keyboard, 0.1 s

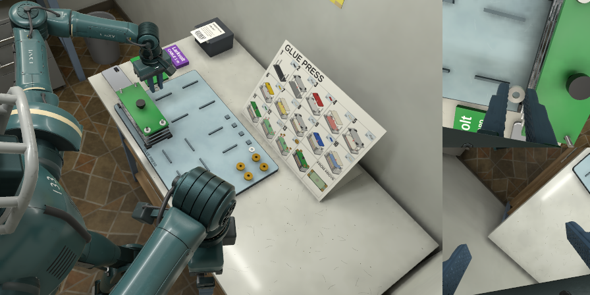R -4 617 195, 0 100 0, -7 0 100, 110. L -177 930 844, 0 100 0, -83 0 -56, 19. Base. Camera 1054, 3 84 55, 100 -4 0

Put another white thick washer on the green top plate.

L> a18 r4 w9 x6
